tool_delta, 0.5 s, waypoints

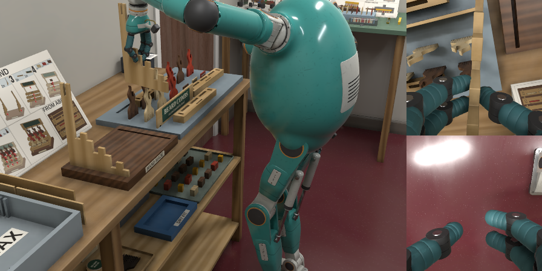R 532 1096 2103, 1 100 2, -54 2 -84, 21, tips 0 -20 146, 12 18 146, -12 18 146. L -216 471 1592, -8 99 11, -62 4 -78, 3, tips 0 11 145, 12 -10 146, -12 -9 146. Base. Camera 1586, 0 43 90, 100 1 0

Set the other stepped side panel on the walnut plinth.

R500500500500500500501t500500500i500500500m500500500 L557570576497501475497t500478489i500517492m500517492 B500500500
